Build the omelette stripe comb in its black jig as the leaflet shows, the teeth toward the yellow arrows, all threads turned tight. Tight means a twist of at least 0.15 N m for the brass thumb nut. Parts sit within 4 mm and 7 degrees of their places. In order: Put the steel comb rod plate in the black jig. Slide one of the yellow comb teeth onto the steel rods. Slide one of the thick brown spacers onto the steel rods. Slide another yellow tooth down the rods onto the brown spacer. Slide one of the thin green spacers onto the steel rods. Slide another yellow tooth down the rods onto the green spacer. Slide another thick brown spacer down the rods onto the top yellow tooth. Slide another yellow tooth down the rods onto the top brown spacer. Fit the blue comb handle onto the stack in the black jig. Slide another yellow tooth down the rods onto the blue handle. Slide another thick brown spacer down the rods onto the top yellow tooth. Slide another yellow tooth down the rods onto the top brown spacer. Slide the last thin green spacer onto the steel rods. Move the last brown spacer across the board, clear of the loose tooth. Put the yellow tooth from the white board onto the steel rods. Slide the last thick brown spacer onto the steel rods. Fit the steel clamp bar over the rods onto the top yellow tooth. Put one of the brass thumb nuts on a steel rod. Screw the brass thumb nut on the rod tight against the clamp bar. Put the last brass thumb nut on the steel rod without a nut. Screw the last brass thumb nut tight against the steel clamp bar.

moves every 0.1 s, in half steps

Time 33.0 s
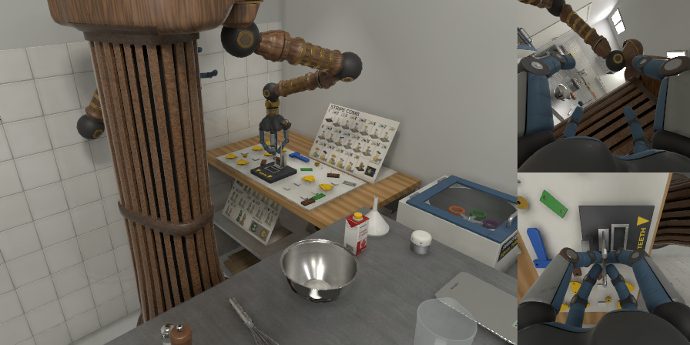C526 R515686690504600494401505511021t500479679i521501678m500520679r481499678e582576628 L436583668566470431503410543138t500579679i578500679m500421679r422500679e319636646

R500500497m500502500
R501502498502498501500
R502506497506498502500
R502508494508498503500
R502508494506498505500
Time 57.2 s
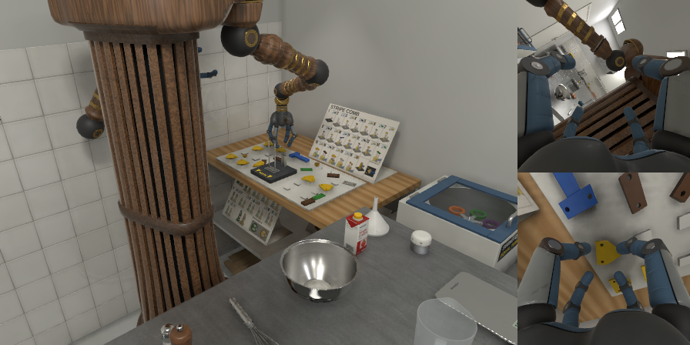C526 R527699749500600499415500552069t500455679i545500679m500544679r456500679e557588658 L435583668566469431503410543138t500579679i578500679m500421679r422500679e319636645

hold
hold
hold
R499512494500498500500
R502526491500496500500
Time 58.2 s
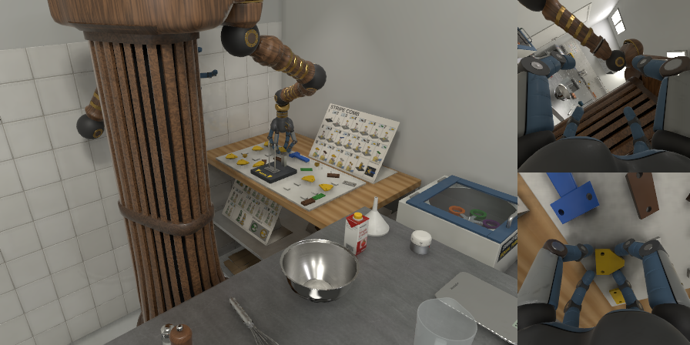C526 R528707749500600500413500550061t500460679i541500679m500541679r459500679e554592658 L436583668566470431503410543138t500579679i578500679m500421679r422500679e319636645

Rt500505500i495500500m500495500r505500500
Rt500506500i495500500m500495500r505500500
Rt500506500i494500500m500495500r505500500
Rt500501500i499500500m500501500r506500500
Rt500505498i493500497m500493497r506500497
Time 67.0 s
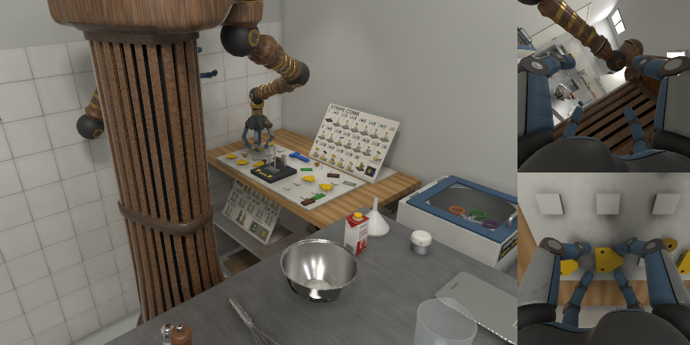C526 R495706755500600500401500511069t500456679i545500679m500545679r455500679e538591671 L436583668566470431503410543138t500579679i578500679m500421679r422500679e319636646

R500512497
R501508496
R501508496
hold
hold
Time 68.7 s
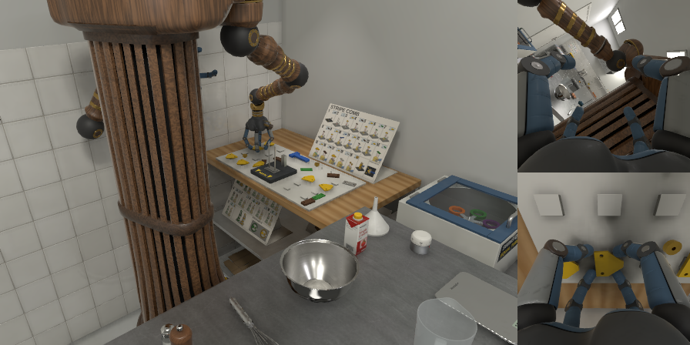C526 R496707755500600500401500511059t500461679i536500679m500540679r464500679e537592671 L435583668565469431503410543138t500579679i578500679m500421679r422500679e319636646

R499502494i495500500m500495500r504500500
R498498496t500506500i500500499m499500500r499500500
Rt500504498i493501497m500494497r506500497
Rt500508496i486500494m500487494r513500494
R499498494t500511494i481500492m501480492r519501492
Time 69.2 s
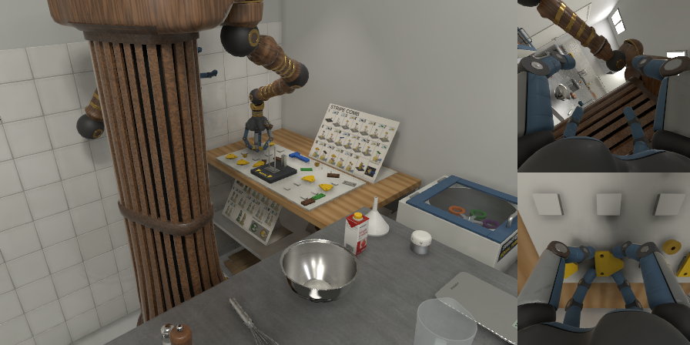C526 R495707755500600500401500511052t500466678i534500678m500538678r467499677e538592671 L435583668566469431503410543138t500579679i578500679m500421679r422500679e319636646

Rr517502493
Ri481500492r513504495
R501498498r510506496
R501496498
R500482497m502481492r511507495e503488505
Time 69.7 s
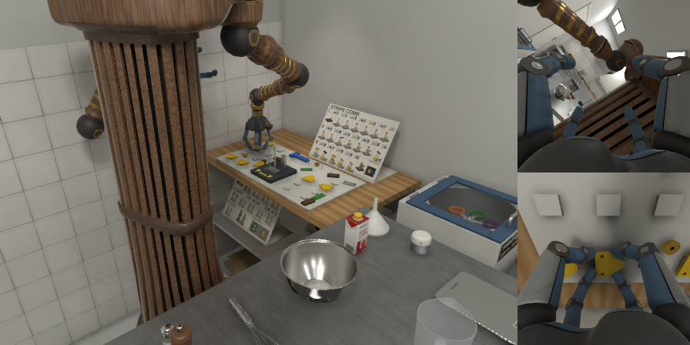C526 R495707755500600500401500511051t500467677i534501678m500538679r471498677e538592671 L435583668566469431503410543138t500579679i578500679m500421679r422500679e319636645

R500468497e511480506
R501466498e510482503
R502472497
R501482496t500508497i482500492m502482492r510507495
R501490498
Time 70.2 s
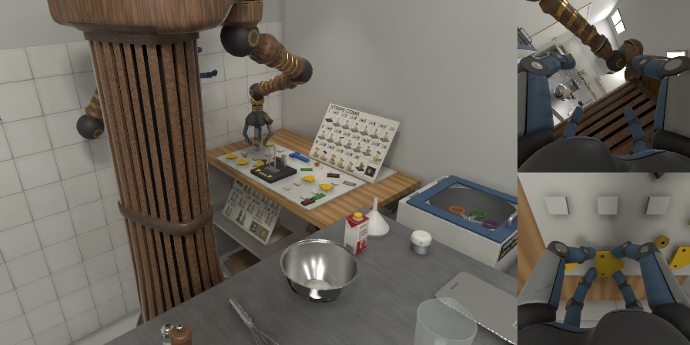C526 R495700755500600500401500511051t500467677i534500679m501538679r471498677e542588671 L435583668566469431503410543138t500579679i578500679m500421679r422500679e319636646

R501494498r510508495
hold
hold
R500498497
Rt500507497m501481492r509508496
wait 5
Rt501506497i481500491r509509496
hold
hold
hold
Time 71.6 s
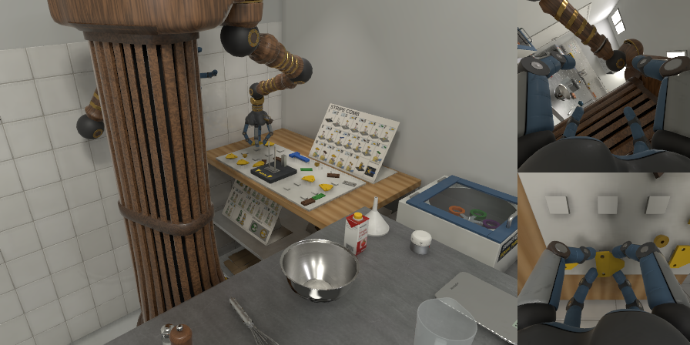C526 R495700755500600500401500511052t500467677i535500678m502539679r471500677e541588671 L435583668566469431503410543138t500579679i578500679m500421679r422500679e319636646

hold
hold
Rt501505498i481501491m501480491r508508496
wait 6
R501478496
R503460490
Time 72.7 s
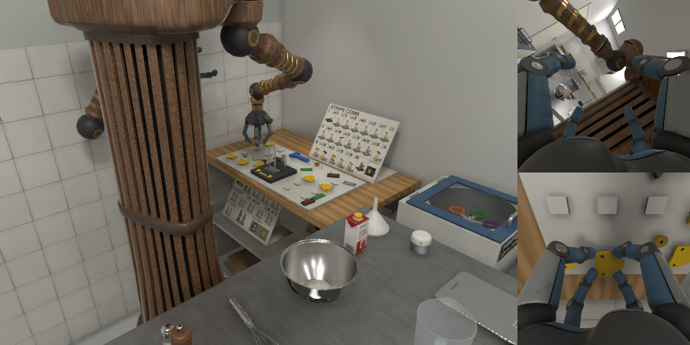C526 R495698755500600500401500511052t500467678i535500678m502539678r470500677e542587671 L435583668566469431503410543138t500579679i578500679m500421679r422500679e319636646

R509450469t501505498i480502491m500480491r507507497
R512448443499502502500e556474470
R517450424e565472459
R520452414e567476451
R520454406e565478447
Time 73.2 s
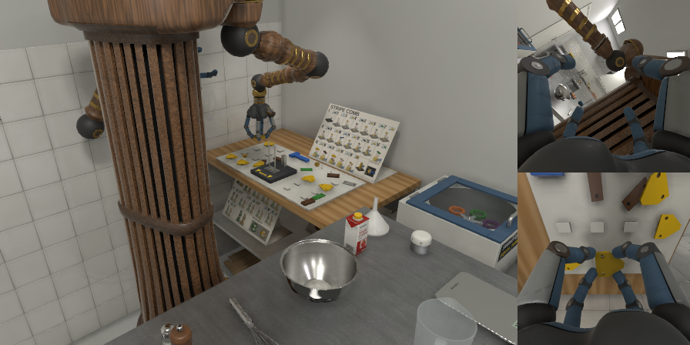C526 R499684740500600501401500512052t500467678i534501678m501538678r470499677e559580661 L436583668566469431503410543138t500579679i578500679m500421679r422500679e319636645

R519454408497502500500e562478444
R519454408e556480442
R519454408e553476442
R519454408e551470441
R522454408497502500500
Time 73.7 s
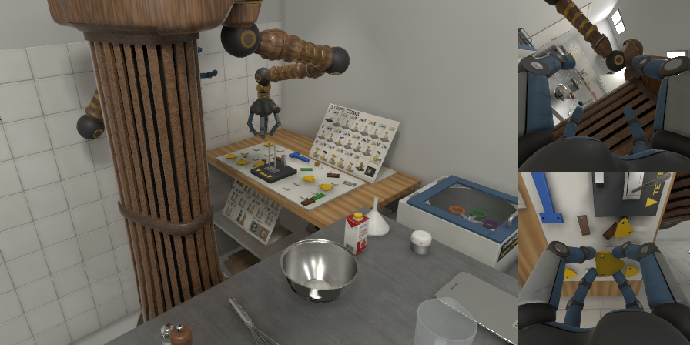C526 R504672715500600501401500513052t500467678i534501678m501538678r470499677e575573644 L436583668566469431503410543138t500579679i578500679m500421679r422500679e319636646

R520458406t501505498i480502491m502479491
R520464404497502500500
R521472402
R520482404e536478429
R518492410497502500500
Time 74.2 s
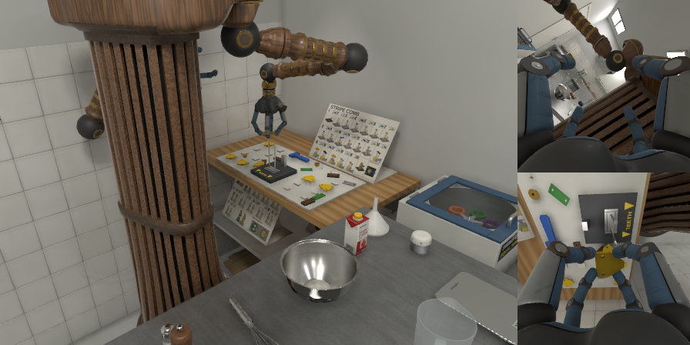C526 R510663689500600501401500515052t500467678i534501678m501538678r470499677e587567623 L436583668566470431503410543138t500579679i578500679m500421679r422500679e319636646

R515500423
R510510449
R503516474
R500516490
R500510497
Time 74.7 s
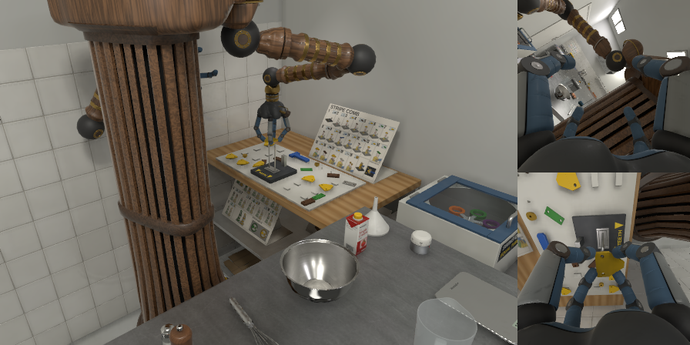C526 R512666677499600500401499516052t500467678i534501678m501538678r470499677e590567613 L436583668566470431503410543138t500579679i578500679m500421679r422500679e320636646

hold
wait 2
Rt501504498i480503491
hold
R497500500
hold
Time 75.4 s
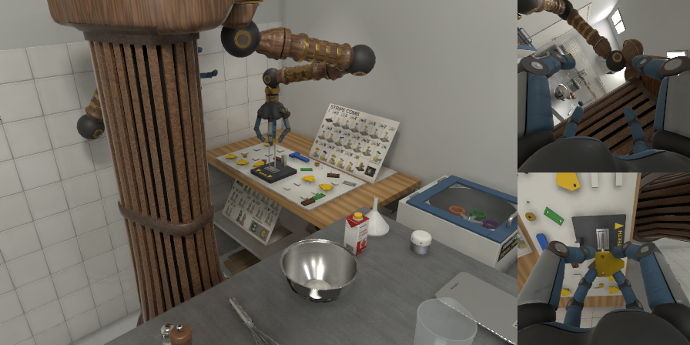C526 R512666677500600500401500516052t500467678i534501678m501538678r470499677e590568614 L436583668566470431503410543138t500579679i578500679m500421679r422500679e320636646

hold
hold
R498500499
R496500502
R494502501
R497504500
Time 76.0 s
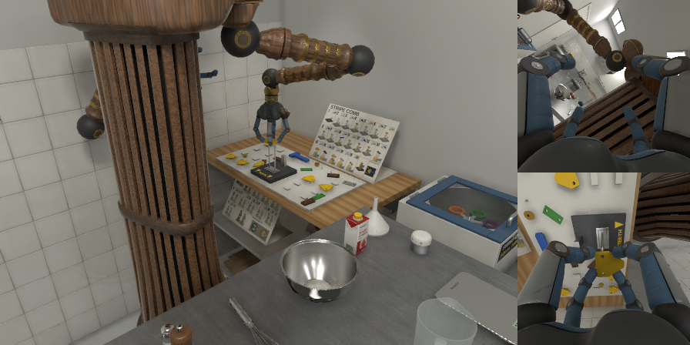C526 R512667678500600500401500516052t500467678i534501678m501538678r470499677e589568615 L436583668566470431503410543138t500579679i578500679m500421679r422500679e320636646

R498506499
R500508497
R500510497
R500510497
R498508499501500498500
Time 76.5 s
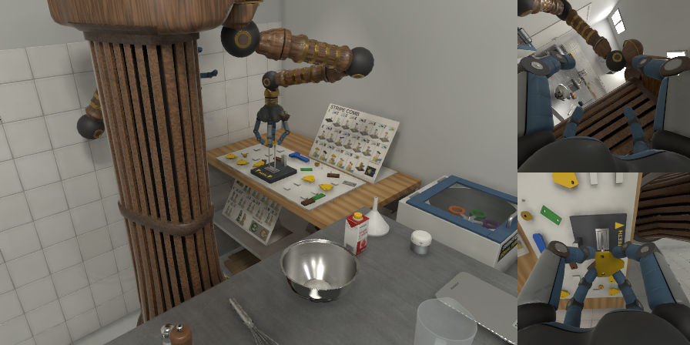C526 R512670678500600500401500516052t500467678i534501678m501538678r470499677e589570615 L436583668566470431503410543138t500579679i578500679m500421679r422500679e320636646

R498508499
R498510499
R500510497
R500506497
R498502499
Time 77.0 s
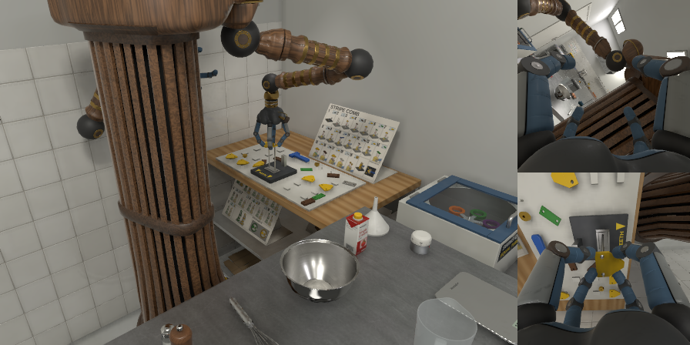C526 R512672678500600500401500516052t500467678i534501678m501538678r470499677e588572615 L436583668566470431503410543138t500579679i578500679m500421679r422500679e320636646

hold
hold
hold
R498518499
R498538499
R498556499
